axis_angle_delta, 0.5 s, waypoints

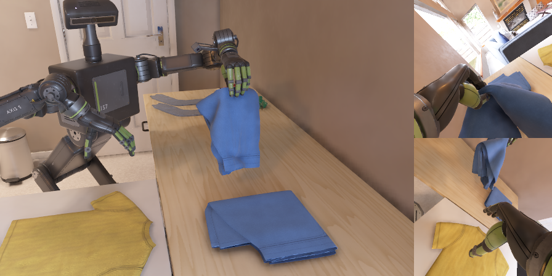R 402 -290 984, 1 0 -100, 65 76 0, 96, tips 15 -12 123, 21 106 124, 4 106 125, -13 107 122, -28 104 102. L 597 55 1096, 30 -29 -91, -66 63 -42, 4, tips 15 -29 124, 21 -49 125, 4 -48 126, -13 -48 122, -27 -49 110. Base. Camera 1134 -867 1423, -52 75 -41, 83 56 -2

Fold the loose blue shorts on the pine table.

right position: 0.0 0.0 0.0; thumb: 0.0 0.0 0.0; index: 0.0 0.0 0.0; middle: 0.0 0.0 -0.1; ring: 0.0 0.0 0.0; little: 0.1 0.0 0.0
left position: -1.3 5.2 0.1; rotation: 0.04 0.06 1.00 5.5; gripper: 0.0; thumb: 0.3 -3.5 -1.5; index: -0.2 2.1 -1.0; middle: 0.0 1.2 -0.6; ring: 0.0 0.1 0.0; little: 0.0 0.0 0.0
base: 0.5 0.4 -5.3
